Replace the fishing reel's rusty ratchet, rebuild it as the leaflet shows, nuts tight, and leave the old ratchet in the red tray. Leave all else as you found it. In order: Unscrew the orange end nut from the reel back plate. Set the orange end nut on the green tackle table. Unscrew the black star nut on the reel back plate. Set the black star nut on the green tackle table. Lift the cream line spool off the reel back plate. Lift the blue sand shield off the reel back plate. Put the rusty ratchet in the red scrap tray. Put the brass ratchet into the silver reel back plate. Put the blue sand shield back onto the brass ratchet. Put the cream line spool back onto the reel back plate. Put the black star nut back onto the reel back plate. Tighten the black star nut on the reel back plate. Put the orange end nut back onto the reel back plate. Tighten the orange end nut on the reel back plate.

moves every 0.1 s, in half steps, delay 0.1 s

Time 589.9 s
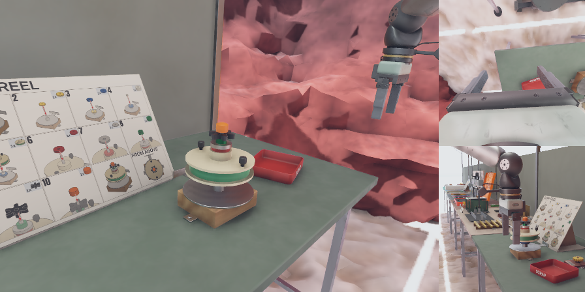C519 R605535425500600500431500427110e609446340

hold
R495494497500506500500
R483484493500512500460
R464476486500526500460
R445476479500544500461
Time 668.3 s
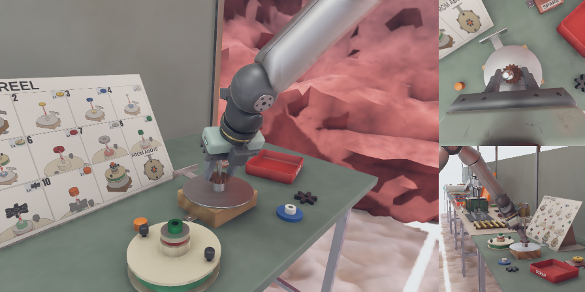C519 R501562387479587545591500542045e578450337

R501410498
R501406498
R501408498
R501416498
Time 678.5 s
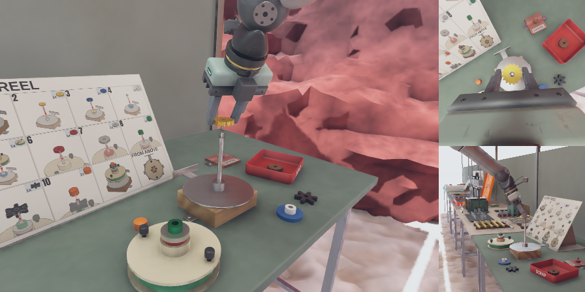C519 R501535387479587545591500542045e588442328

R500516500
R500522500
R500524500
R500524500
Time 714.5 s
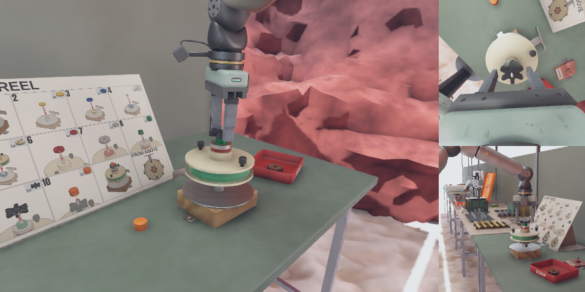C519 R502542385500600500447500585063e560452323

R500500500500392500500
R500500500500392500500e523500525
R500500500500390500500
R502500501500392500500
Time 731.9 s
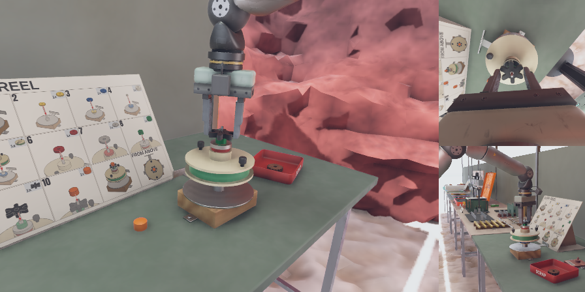C519 R502542386500600500598500479049e578456345

R500500500500508500490
R500500500500542500490
R500500500500580500500
R500500500500598500500
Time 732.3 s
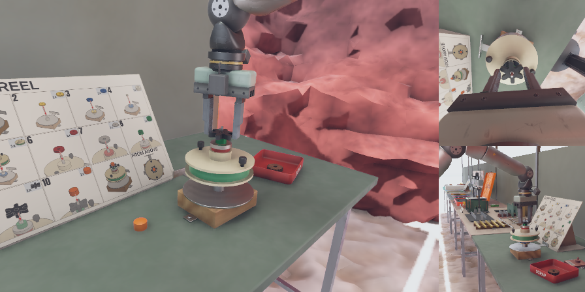C519 R502542386500600500586500449049e576455343

R500500500500600500500
R500500500500600500500
R500500500500600500500
R500500500500600500500
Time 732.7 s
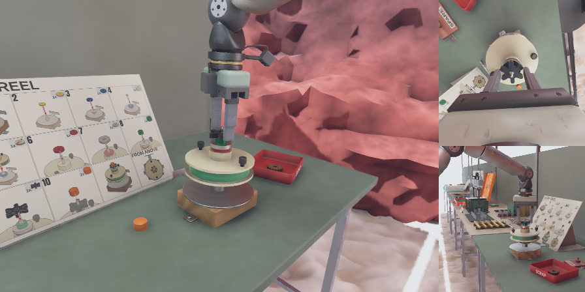C519 R502542386500600500526500403049e573453338

R500500500500600500500
R500500500500600500500
R500500500500600500500
R500500500500600500500
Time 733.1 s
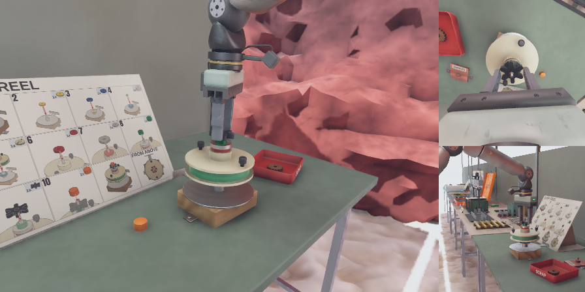C519 R502542385500600500451500413049e569452334

R500500500500600500500e491498488
R500500500500600500500
R500500500500602500500
R500500500500600500500
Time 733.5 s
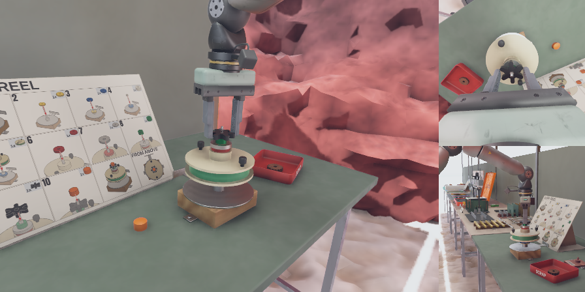C519 R502542385500600500404500472049e566452331

R500500500500600500500
R500500500500600500500
R500500500500600500500
R500500500500600500500
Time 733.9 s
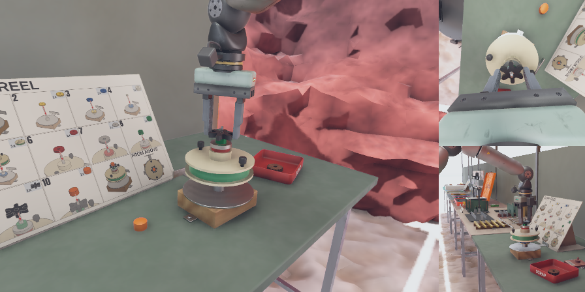C519 R502542385500600500411500546049e563452327

R500500500500600500500
R500500500500600500500
R500500500500600500500
R500500500500600500500
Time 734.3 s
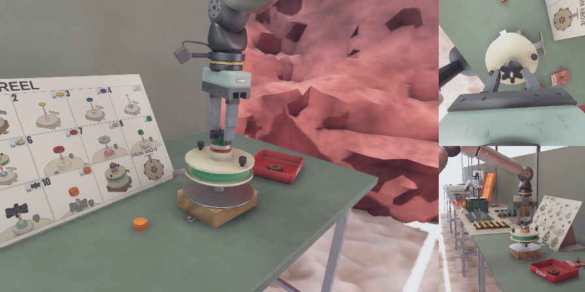C519 R502542385500600500468500595049e559453323

R500500500500596500500
R500500500500562500500
hold
hold
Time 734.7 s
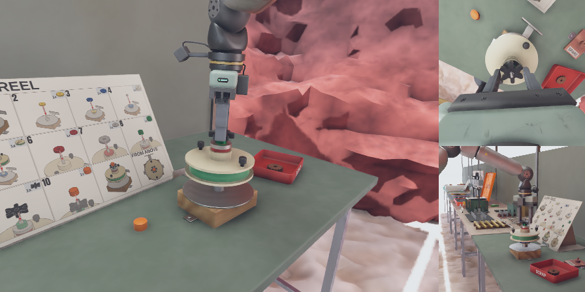C519 R502542385500600500509500600049e557453320

hold
R500500500500508500518
hold
hold
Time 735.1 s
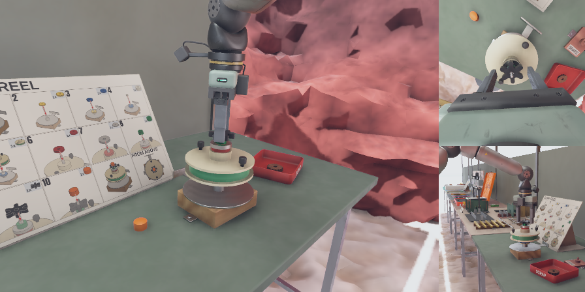C519 R502542386500600500512500599067e557453320

hold
hold
hold
R500490500
R500476500
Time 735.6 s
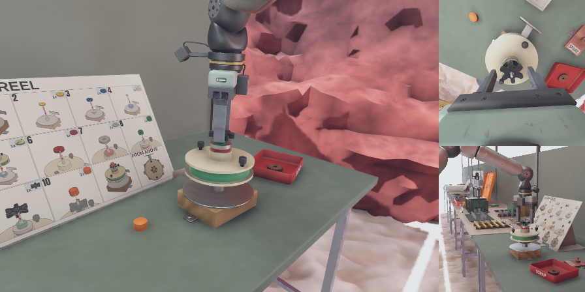C519 R502542385500600500513500599067e557453320

R500460500500498500500
R497452498500494500500
R491462495500478500500
R484480488500456500472
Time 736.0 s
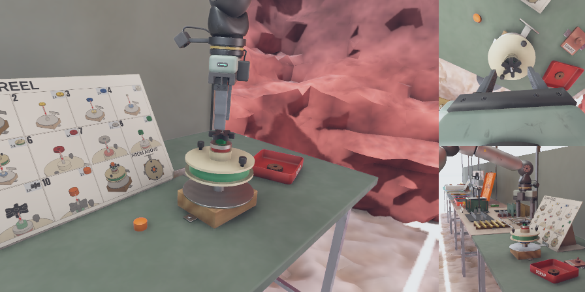C519 R501533385500600500509500600067e559451319

R475494483500432500500
R468498479500414500500
R465500477500402500500
R461502475500396500500
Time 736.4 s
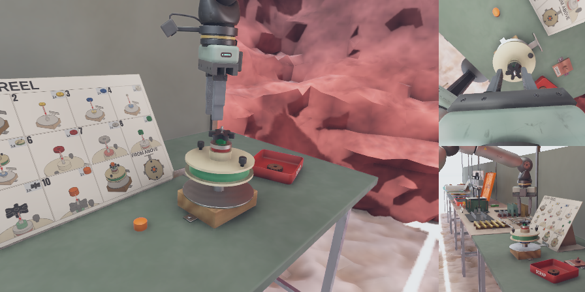C519 R495532381500600500454500589039e559452321

R461500475500396500500
R461500475500396500500
R461500475500394500500
R461504475500394500500
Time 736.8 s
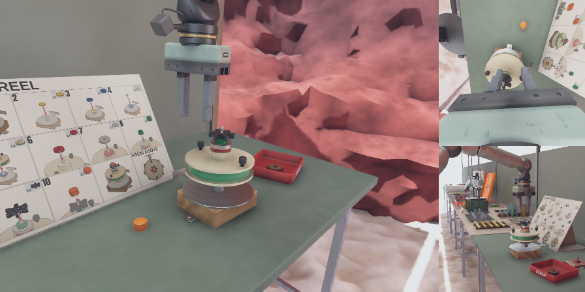C519 R487532376500600500404500528039e557454323

R461518472500396500500
R462534473500396500500
R461558475500394500500
R461580475500394500500e478536529
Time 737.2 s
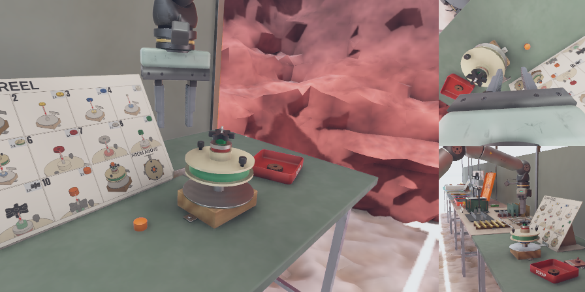C519 R478537370500600500413500450039e554459327

R461594475500394500500
R463598476500396500500
R465598477500406500500
R470592480500422500500
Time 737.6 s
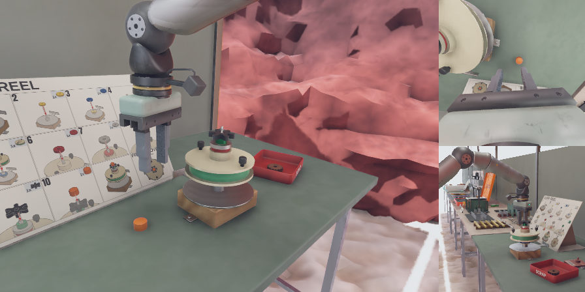C519 R469558364500600500476500403039e547470333

R480576486499446502500
R489556491499466502500
R495534497502484501500
R498518499
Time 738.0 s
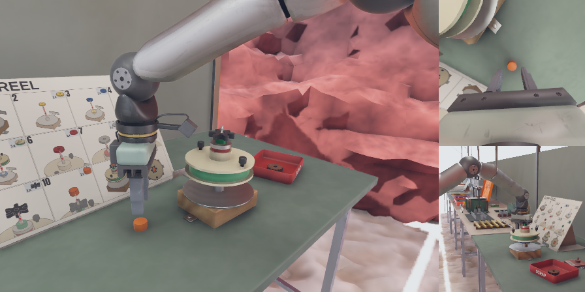C519 R466573362500600500513500401039e543477336

hold
hold
hold
R502508501
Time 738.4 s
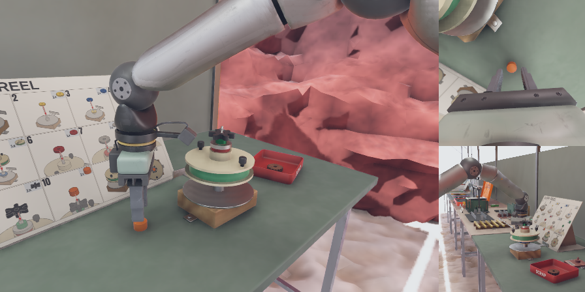C519 R466575362500600500513500401039e543477336

R502518501
R502528501
R500532500
R500526500
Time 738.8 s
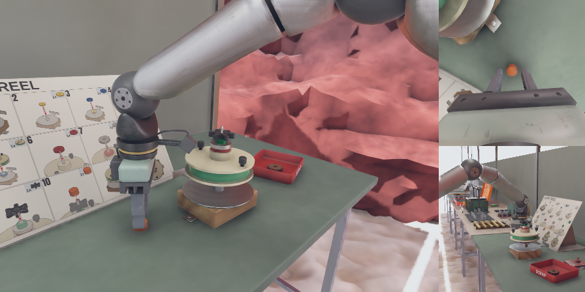C519 R466580362500600500513500401039e542479336

R500516500
R500506500
hold
hold
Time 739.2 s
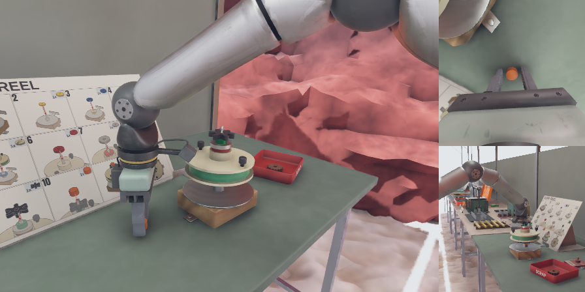C519 R466583362500600500513500401039e541480337

R500500500500500500460
hold
hold
hold
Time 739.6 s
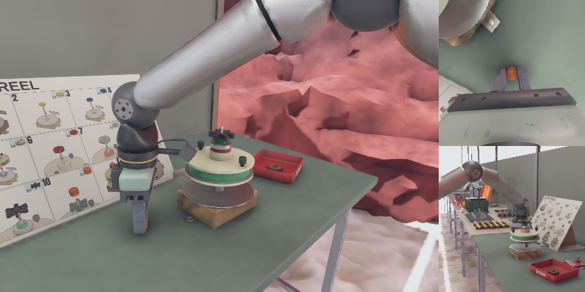C519 R466583362500600500513500401023e541480337

R500498500
R500490500
R502478501500498500500
R507458504500486500500
R515438511498472499500
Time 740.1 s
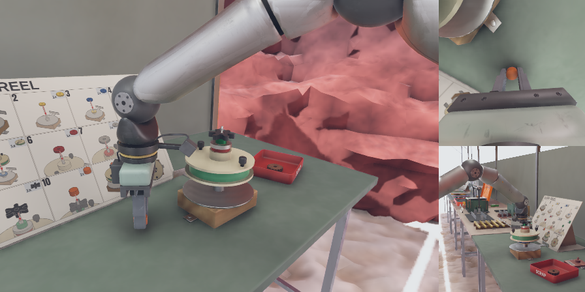C519 R466577362500600500518501402023e543477337

R528422519498450499500
R539412525500430500500
R549408531500412500500
R553410536500402500500
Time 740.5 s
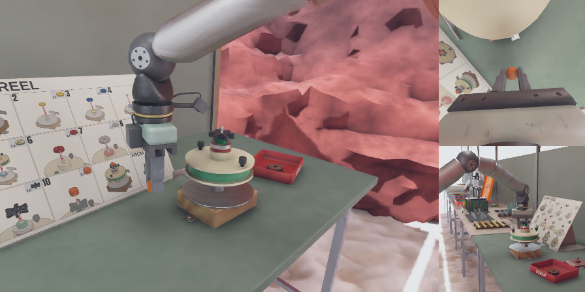C519 R475558367500600500564500423023e555467340

R554410538498400499500
R553410536499398497500
R553420536500398500500
R555432537500398500500e563480523
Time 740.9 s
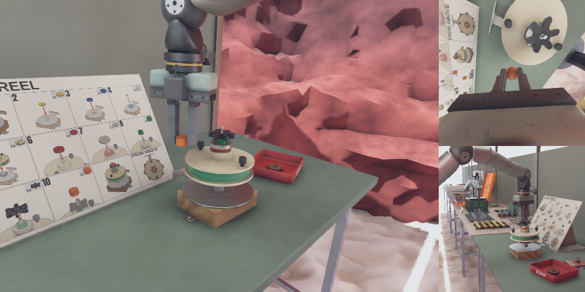C519 R487539376500600500600500490023e569460344

R555454537500398500500
R552472535500402500500
R545488531500414500500
R536498526500430500500
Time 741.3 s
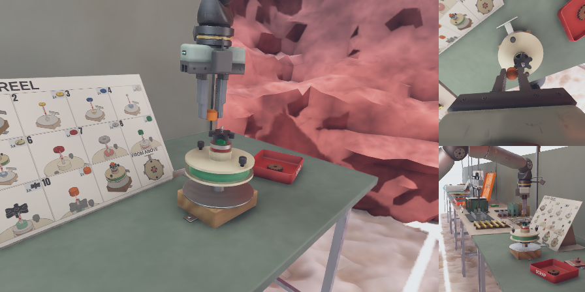C519 R498532383500600500581500559023e581458349

R523506516498454499500
R514510508500476500500
R505514503500490500500
R502514501
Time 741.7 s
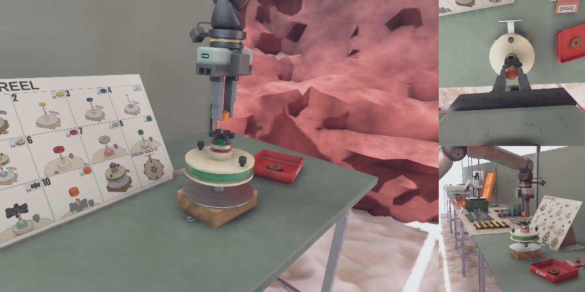C519 R502534386500600500565500576023e584459351

R498510499
R498504499
hold
hold
R500506500
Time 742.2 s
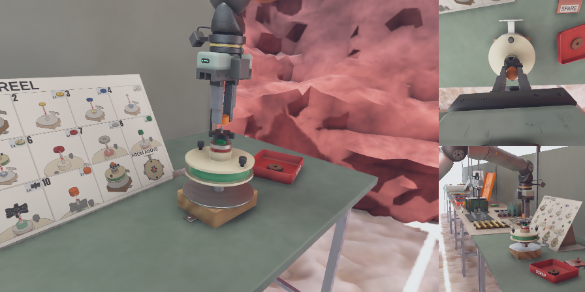C519 R502535385500600500565500576023e584459351

R500512500
R499514502
R500514500
R500512500
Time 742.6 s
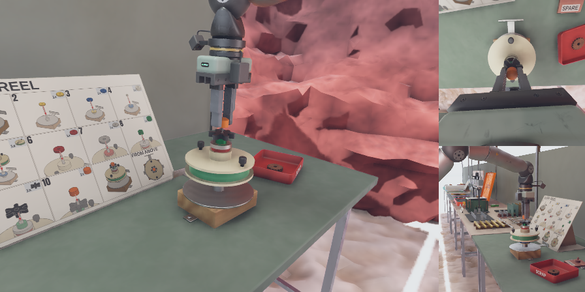C519 R502537386500600500565500576023e583460352

R502510501
R500506500
hold
hold
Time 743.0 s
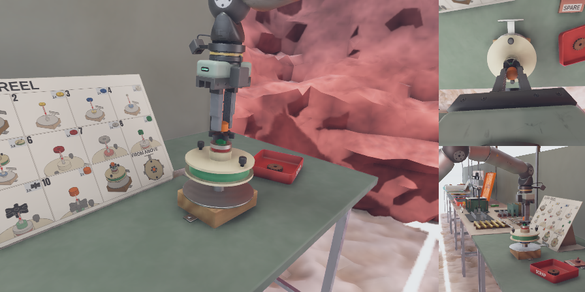C519 R502539386500600500565500576023e583460352

R500504500500544500500
R500504500500588500500
R500504500501602498500
R500504500501602498500
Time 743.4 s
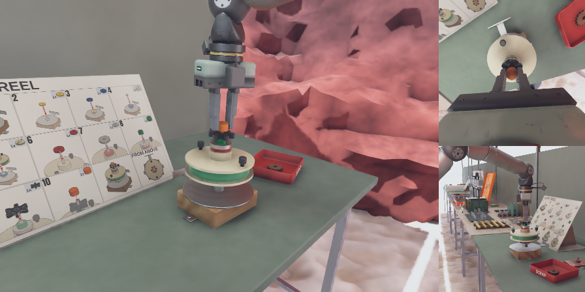C519 R502539386500600500594500534023e581458349

R500504500500602500500
R500504500500604500500
R500504500500604500500
R500504500500604500500
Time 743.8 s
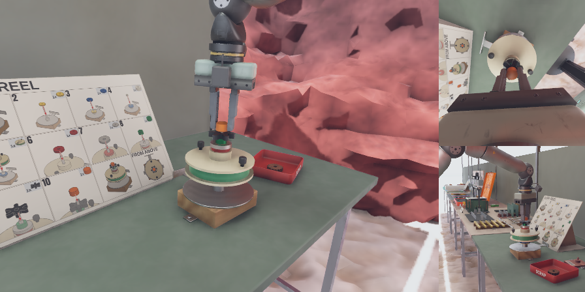C519 R502539386500600500591500458023e578455343

R500504500500604500500
R500504500500604500500
R500504500498604499500e486496485
R500504500498604499500
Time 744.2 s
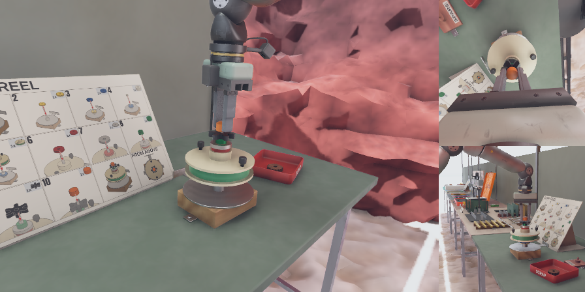C519 R502539386500600500533500406023e575453339

R498504499500604500500
R498504499500604500500
R498504499500604500500
R498504499500604500500
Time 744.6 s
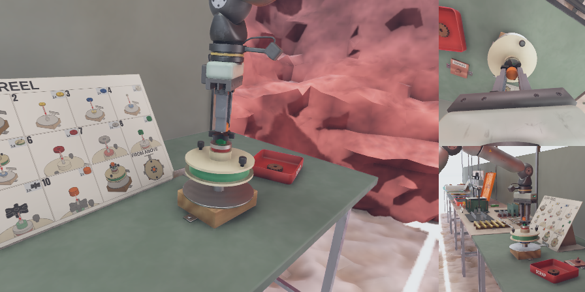C519 R502539385500600500457500410023e571451334

R498504499500604500500
R498504499500604500500
R500504500499604502500
R500504500499606502500
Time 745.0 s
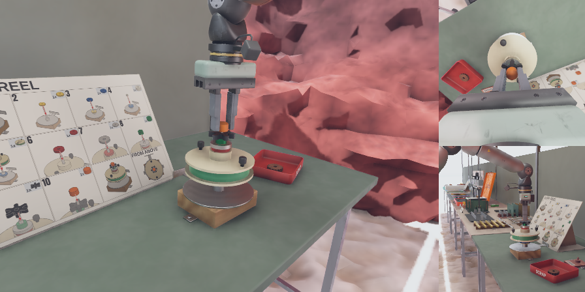C519 R502539385500600500406500467023e568451330

R499504502500604500500
R499504502500604500500
R499504502500604500500e488502489
R499504502500604500500
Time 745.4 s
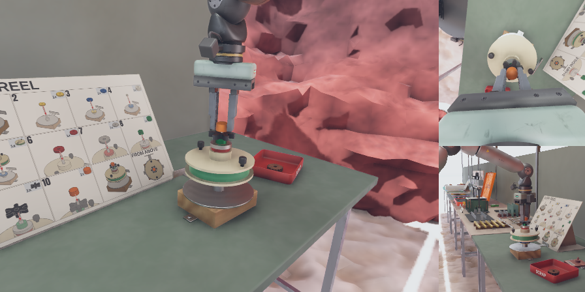C519 R502539385500600500410500544023e564451327

R499504502500604500500
R499504502500604500500
R499504502502604501500
R499504502502604501500
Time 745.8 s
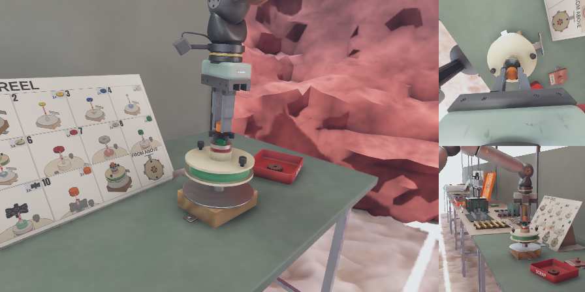C519 R502539385500600500468500595023e561452323

R500504500500604500500
R502504501500604500500
R502504501500604500500
R502504501501598498500
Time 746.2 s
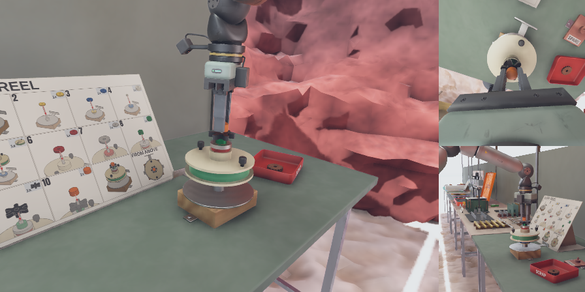C519 R502539386500600500545501589023e557453320

R500504500501560498500
R500504500500522500500
hold
hold
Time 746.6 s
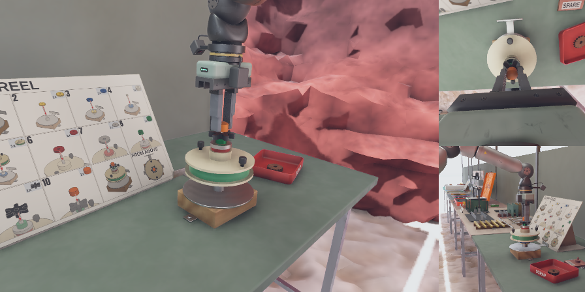C519 R502539386500600500567500574023e555453318

R500504500500500500510
hold
R500504500
hold
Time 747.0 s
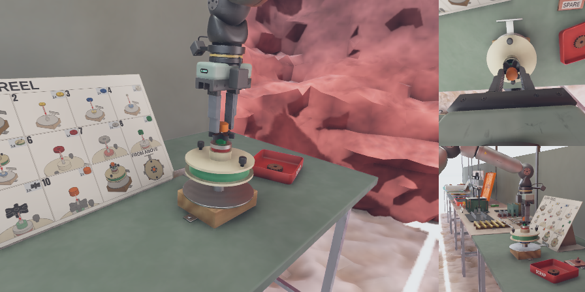C519 R502539386500600500567500574033e555453318

R500500500500492500500
R500500500500456500500
R500498500500416500500
R501498498500398500500
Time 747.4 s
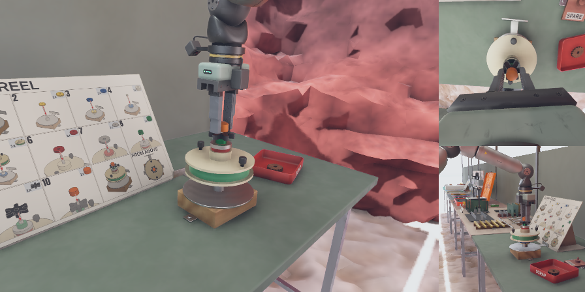C519 R502539386500600500539500592033e557453320

R501500498500396500500
R500500500500396500500
R500500500500396500500
R500500500500396500500
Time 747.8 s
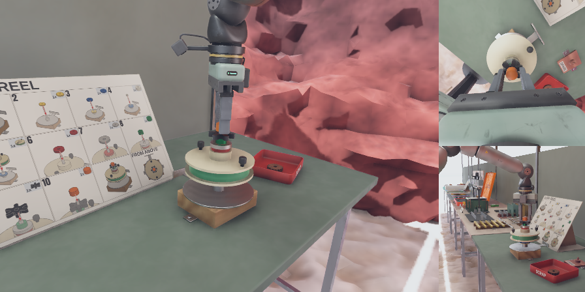C519 R502539385500600500461500592033e561452323

R500500500500396500500
R500500500500396500500
R500500500500394500500e522498522
R500498500500394500500
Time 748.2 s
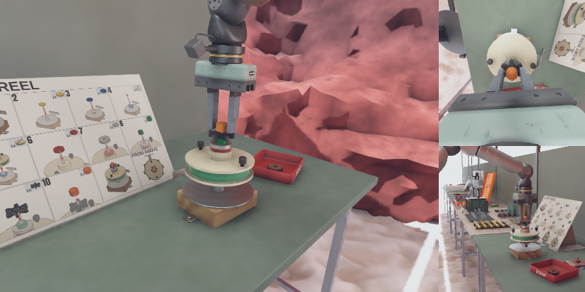C519 R502539385500600500406500535033e565451327

R502498501500396500500
R500500500500396500500
R500500500498396499500
R500500500498396499500
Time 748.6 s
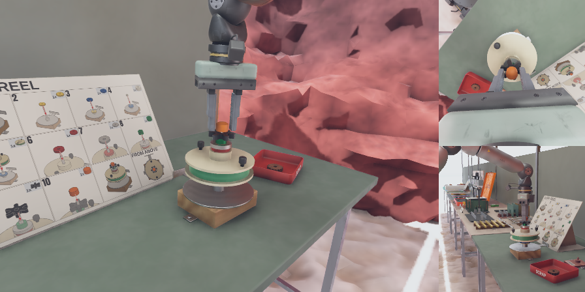C519 R502539385500600500410500457033e568451331

R500500500500396500500
R500500500500396500500
R500500500500396500500
R500500500500396500500
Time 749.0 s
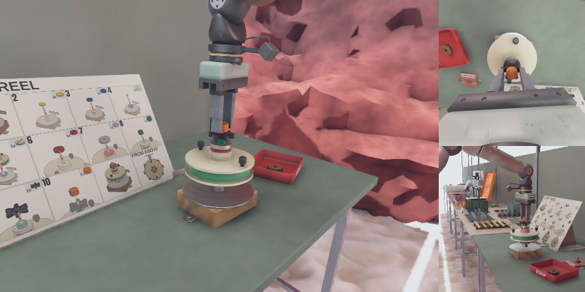C519 R502539386500600500469500405033e572452335

R500500500500396500500
R500500500500394500500
R500500500500394500500
R500500500500396500500
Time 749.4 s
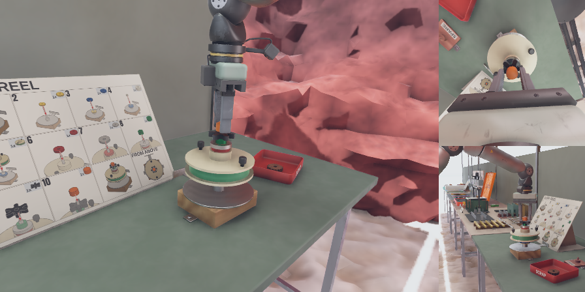C519 R502539385500600500547500412033e575453339

R500500500500396500500e519510527
R500500500500396500500
R502500501500404500500
R500500500500440500500
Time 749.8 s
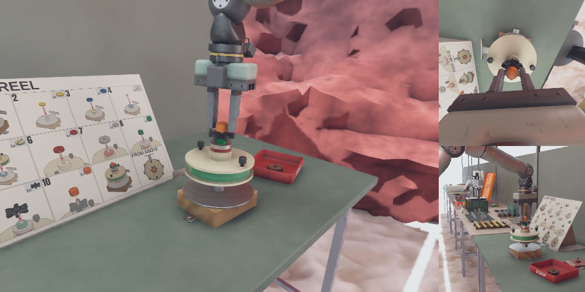C519 R502539386500600500596500470033e579455345

hold
hold
hold
R500500500500500500466
hold
